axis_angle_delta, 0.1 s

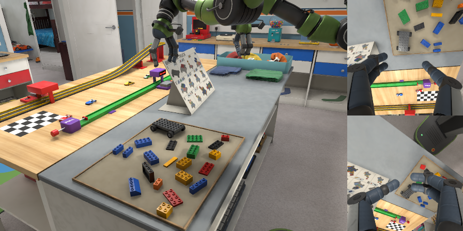R 453 -151 322, 0 0 -100, -77 64 0, 21, tips 0 -19 129, 12 18 130, -12 18 130. L 645 98 321, 0 0 -100, -4 100 0, 73, tips 0 46 146, 12 -45 147, -12 -45 147. Base. Camera -46 802 533, 62 -67 -41, -74 -67 -3

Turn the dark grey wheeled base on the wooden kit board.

right position: 0.0 0.0 -1.2; gripper: 2.1; thumb: 0.0 0.0 0.0; index: 0.0 0.0 0.0; middle: 0.0 0.0 0.0
left position: -0.1 0.0 -1.2; rotation: -0.88 0.47 0.02 0.1; gripper: 7.4; thumb: 0.0 0.0 0.0; index: 0.0 0.0 0.0; middle: 0.0 0.0 0.0
base: 0.0 0.0 0.0
